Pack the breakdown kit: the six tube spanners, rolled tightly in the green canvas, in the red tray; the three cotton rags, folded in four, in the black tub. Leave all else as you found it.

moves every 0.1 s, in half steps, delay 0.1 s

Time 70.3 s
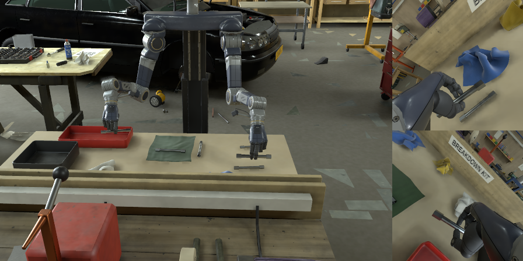C525 R401710676500600500511500401003t517533607i518558608m506545563r490543556l478542551e419690767 L559717630500600500507500600014t515470625i523440625m506440625r490457556l478458551e551685732

L435498541
L434498542500502500500
L432498541
L434498539t500481494
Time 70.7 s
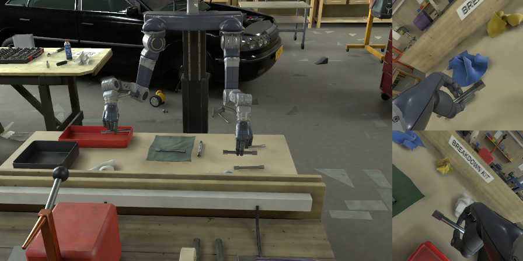C525 R401710676500600500511500401003t517533607i518558608m506545563r490543556l478542551e419690767 L545717639500600500508500600014t515470625i523440625m506440625r490457556l478458551e547689740

L435498541
L435498541
L435498541501502501500
L434498542
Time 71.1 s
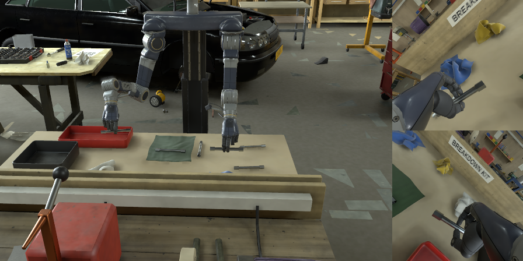C525 R401710676500600500511500401003t517533607i518558608m506545563r490543556l478542551e419690767 L530717648500600500508500600014t514470624i523440625m506440626r490457556l478458551e545692747

L434498542
L434498542
L435498541
L435498541500502500500
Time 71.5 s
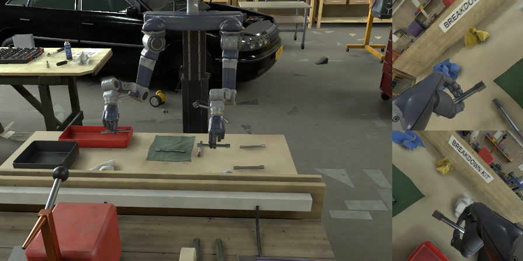C525 R401710676500600500511500401003t517533607i518558608m506545563r490543556l478542551e419690767 L515717657500600500509500600014t514470624i523440625m506440626r490457556l478458551e544693752

L436496539
L437498542
L435498544
L435498541
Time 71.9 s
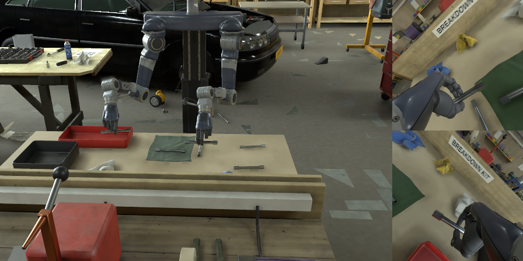C525 R401710676500600500511500401003t517533607i518558608m506545563r490543556l478542551e419690767 L501717665500600500510500600014t514470624i523440625m506440626r490457556l478458551e543693754

L435498541500502500500
L435498541
L435498541
L435498541i500507498m499509496
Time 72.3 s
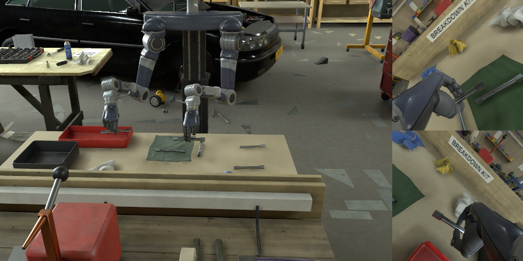C525 R401710676500600500511500401003t517533607i518558608m506545563r490543556l478542551e419690767 L486717674500600500510500599014t514470624i523440625m506440626r490457556l478458551e540693753

L435500541
L439512539501502501500
L448528536
L463544528500502500500
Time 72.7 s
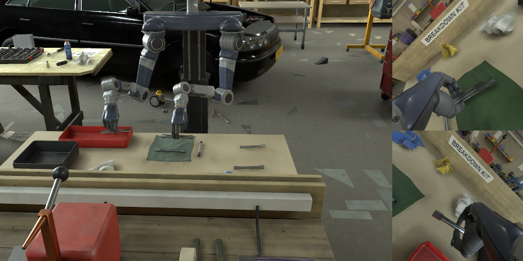C525 R400710676500600500511500401003t517533607i518558608m506545563r490543556l478542551e419690767 L472719682500600500511500599014t514470624i524440625m506440625r490457556l478458551e537692752

L482552519
L493544513
L496530507
L499514504499502501500
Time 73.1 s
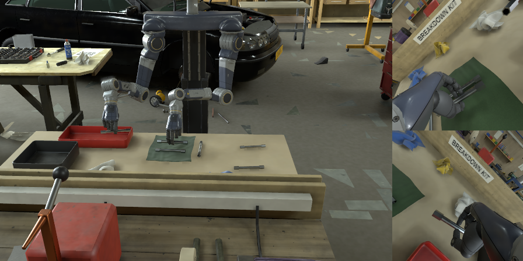C525 R401710676500600500511500401003t517533607i518558608m506545563r490543556l478542551e419690767 L467729686500600500512500599014t514470624i524440625m506440625r490457556l478458551e537692753

hold
hold
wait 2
L504498501
L506498500
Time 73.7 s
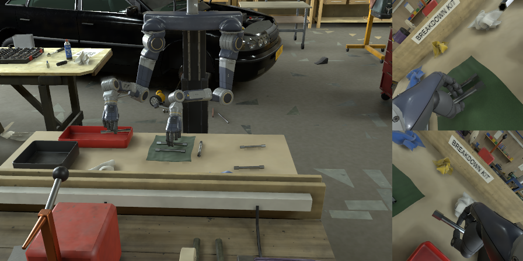C525 R401710676500600500511500401003t517533607i518558608m506545563r490543556l478542551e419690767 L467730686500600500512500599014t514470624i524440625m506440625r490457556l478458551e538693754

hold
hold
Lt503481494m500509496
hold
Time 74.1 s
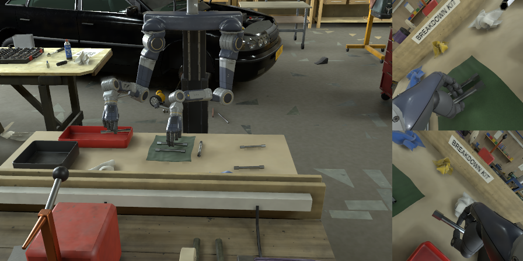C525 R401710676500600500511500401003t517533607i518558608m506545563r490543556l478542551e419690767 L468730686500600500512500599014t514470624i524440625m506440625r490457556l478458551e538693754

Lt502483495i499506499m500508497
L501500501t501485495m500507497
L501504501t501486496i499505499
L501506501t501487496m500506497
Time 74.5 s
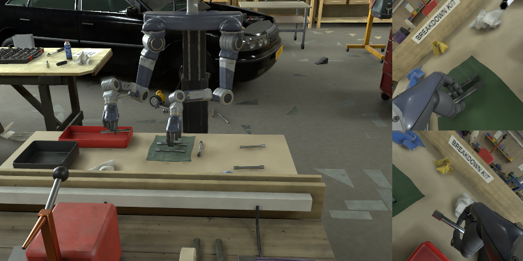C525 R401710676500600500511500401003t517533607i518558608m506545563r490543556l478542551e419690767 L468731686500600500512500599014t515470624i524440626m506440625r490457556l478458551e538693754

L501506501
L501504501m499506498
L501504501t501488497i499504498
L503506500
